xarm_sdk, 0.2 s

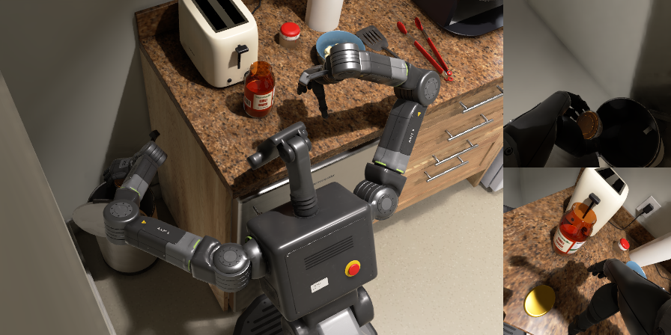R 408 -160 1018, -17 0 -99, 99 0 -17, 96, tips 15 -12 123, 21 106 124, 4 106 125, -13 107 122, -28 104 102. L 723 321 546, 4 6 -100, -61 -79 -7, 54, tips 15 -14 124, 21 -83 125, 4 -84 125, -12 -79 121, -28 -89 109. Camera -423 543 2217, 49 -31 -82, -48 -88 5
right.set_servo_cartesian([408.0, -160.1, 1018.4, -170.3, -0.1, 89.9])
right.set_gripper_position(850)
right.move_thumb(14.9, -12.0, 123.1)
right.move_index(21.1, 105.6, 124.2)
right.move_middle(3.9, 106.3, 125.3)
right.move_ring(-12.6, 106.7, 121.6)
right.move_little(-28.2, 104.4, 102.2)
left.set_servo_cartesian([723.2, 320.6, 546.4, -175.9, 0.0, -37.4])
left.set_gripper_position(481)
left.move_thumb(15.3, -14.3, 124.3)
left.move_index(21.2, -83.2, 125.4)
left.move_middle(3.7, -84.0, 125.1)
left.move_ring(-12.4, -79.4, 121.3)
left.move_little(-27.8, -88.6, 109.3)

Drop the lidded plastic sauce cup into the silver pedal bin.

right.set_servo_cartesian([408.3, -160.1, 1017.7, -170.2, -0.1, 89.9])
left.set_servo_cartesian([723.1, 322.5, 515.1, -175.7, -1.1, -34.9])
left.set_gripper_position(353)
left.move_thumb(15.3, -19.0, 124.1)
left.move_index(21.0, -80.9, 125.4)
left.move_middle(3.8, -82.0, 124.9)
left.move_ring(-12.0, -79.2, 121.3)
